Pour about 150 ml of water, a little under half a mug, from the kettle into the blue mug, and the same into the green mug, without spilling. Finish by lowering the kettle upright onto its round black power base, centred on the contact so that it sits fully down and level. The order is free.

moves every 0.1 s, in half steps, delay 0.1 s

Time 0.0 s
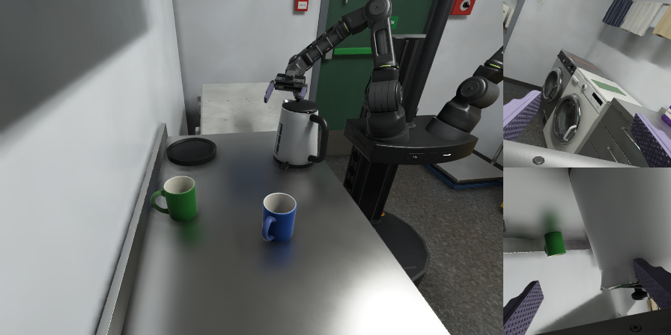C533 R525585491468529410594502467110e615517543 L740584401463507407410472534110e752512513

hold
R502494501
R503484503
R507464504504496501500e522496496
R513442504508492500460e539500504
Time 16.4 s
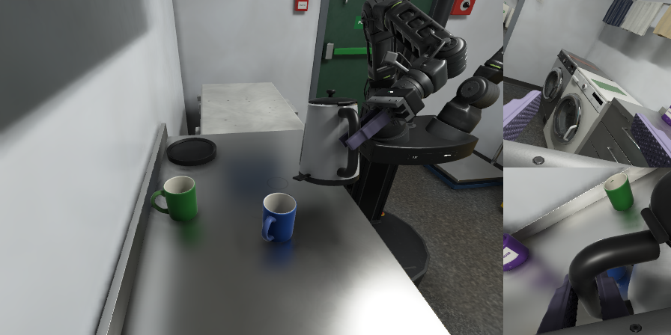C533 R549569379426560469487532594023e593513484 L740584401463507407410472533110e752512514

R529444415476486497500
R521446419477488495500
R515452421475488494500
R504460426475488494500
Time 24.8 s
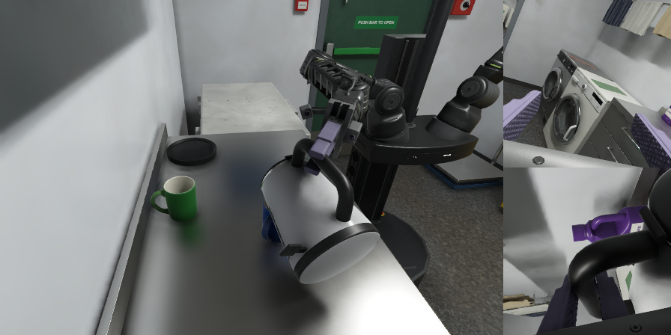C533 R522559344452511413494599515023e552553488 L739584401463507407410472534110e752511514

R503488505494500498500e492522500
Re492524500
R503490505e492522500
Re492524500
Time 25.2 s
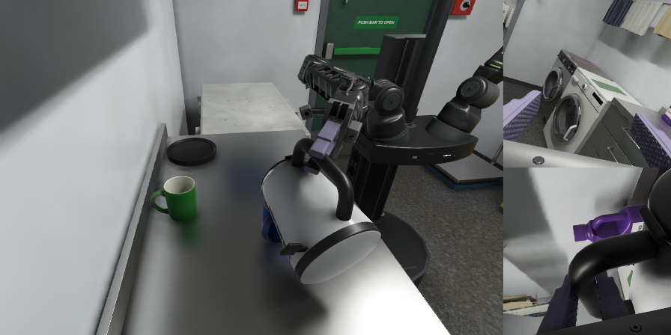C533 R522559344452511413495599515023e551556488 L739584401463507407410472534110e752512514

R503488505494498500500
Re492526500
R503488505494500498500e493524496
Re495524496
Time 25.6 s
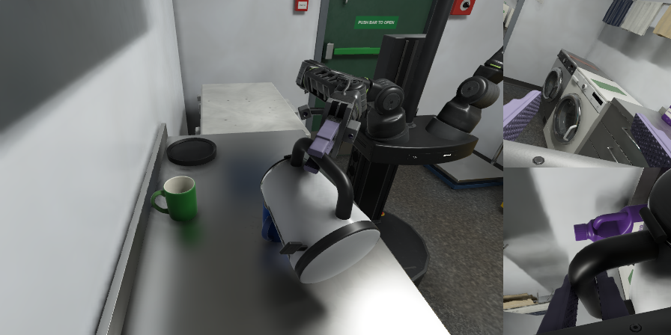C533 R522559344452510413495599514023e549560488 L739584401463507407410472534110e752512514

R505488506494500498500e494524498
Re495524496
R503488505494500498500e494526498
Re495526496
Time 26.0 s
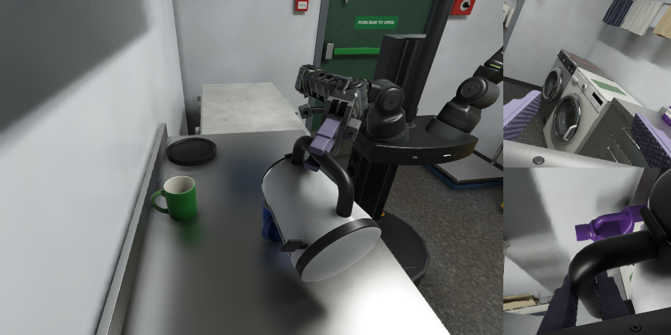C533 R522558345452509413495599513023e549564488 L740584401463507407410472534110e752512514

R501488504494500500500e495526496
R503490505e497518497
R503488505494498498500e498508499
Re498508499
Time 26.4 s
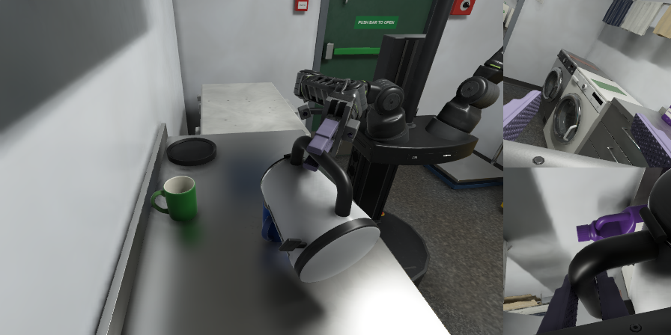C533 R521558345452508413495599512023e548568488 L739584401463507407410472534110e752512514

R502490507
R503492505496502499500
R501490504494502498500e501494503
R503488505e501492503
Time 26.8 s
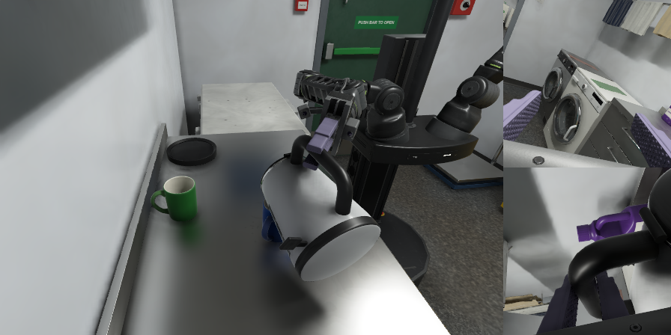C533 R521558345452508413496599511023e548568488 L739584401463507407410472533110e752512513

R503492503e501496496
R509498492505500504500e505488483
R514508477513500506500e512480470
R520514464520500509500e520470458
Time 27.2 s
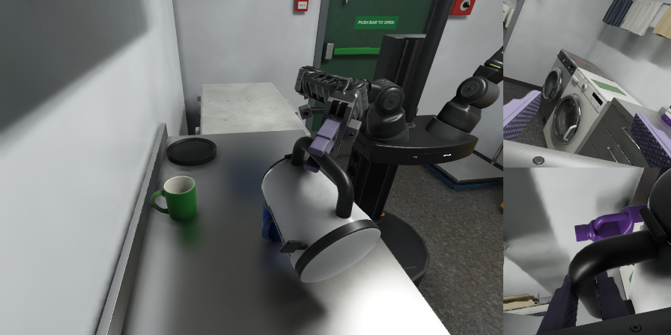C533 R522559344452511413494599516023e548565487 L739584401463507407410472534110e752512514

R521516459524500512500e525468447
R523512459526498512500e529470442
R522506463524498512500e530476444
R520494469518500510500e529484448
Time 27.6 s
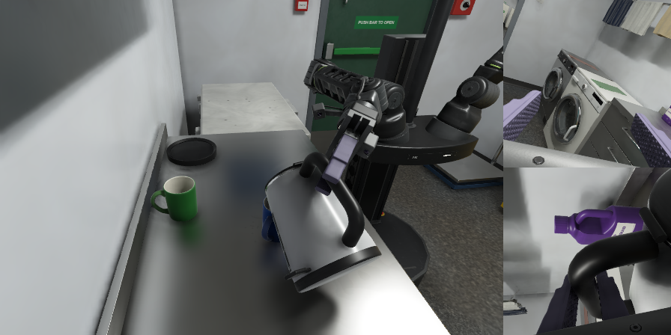C533 R526564334451525417486592536023e554557476 L739584401463507407410472533110e752512514

R515488478512500508500
R509488490
hold
R503492505500500500500
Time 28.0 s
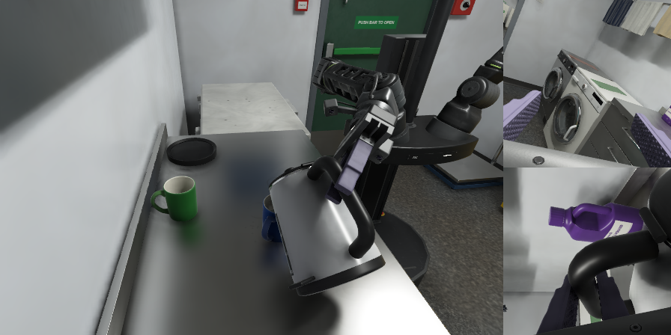C533 R528564329449529419482588543023e559555468 L740584401463507407410472533110e752512514

hold
hold
R503492505
hold
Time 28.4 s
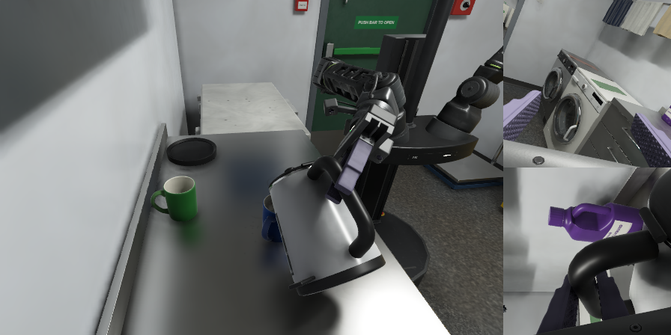C533 R528564329449530419482588544023e559555468 L740584401463507407410472533110e752512514

hold
hold
hold
hold
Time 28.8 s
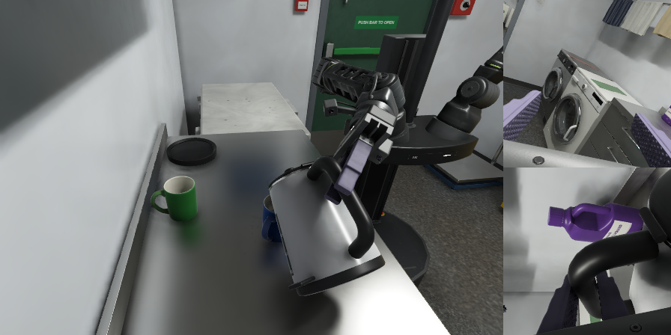C533 R528564329449530419482588544023e559555468 L739584401463507407410472534110e752512514

hold
hold
hold
hold
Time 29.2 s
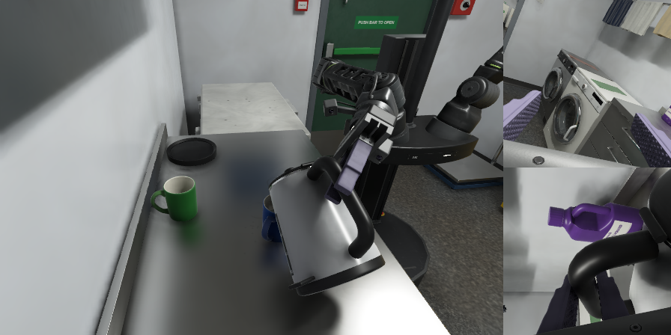C533 R528564329449530419482588544023e559555468 L739584401463507407410472534110e752512514

R498484506
R493472508
R484454512
R474442517497498501500
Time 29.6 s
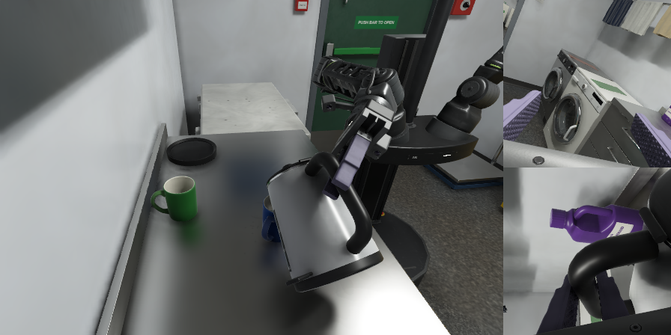C533 R527561330450531419482588544023e559554469 L739584401463507407410472534110e752512514

R457434522496498501500
R440436529496498501500
R428448534496496501500e491502516
R419464537494496500500e484514516
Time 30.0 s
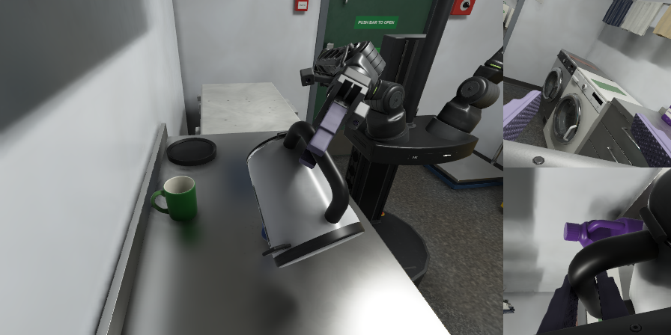C533 R516549335452530418482589542023e559550472 L740584401463507407410472534110e752512514

R415486538494498500500e483520515
R417500539494498500500
R421514538494496498500
R422518536494496498500
